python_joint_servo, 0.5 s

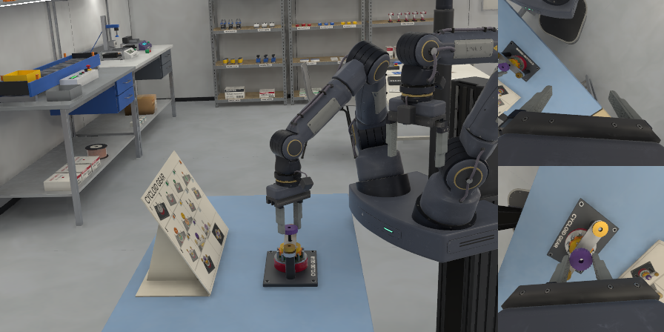R joints -62 61 -51 92 30 55 83, 453 12 125, 0 0 -100, 98 22 0, 43. L joints -21 -11 -22 97 -24 93 16, 311 351 382, 0 0 -100, -31 95 0, 110. Torso joints 583. Base. Camera 1111 1427 775, -35 -89 -29, -92 38 -5
right.servo_j([-1.083, 1.057, -0.886, 1.611, 0.531, 0.957, 1.457])
right.gripper.move(0.043)
left.servo_j([-0.361, -0.198, -0.376, 1.685, -0.427, 1.629, 0.278])
left.gripper.move(0.110)
torso.move(0.583)
base.move(0.000, 0.000, 0.000)

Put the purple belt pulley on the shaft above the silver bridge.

right.servo_j([-1.075, 1.064, -0.874, 1.621, 0.541, 0.933, 1.449])
right.gripper.move(0.039)
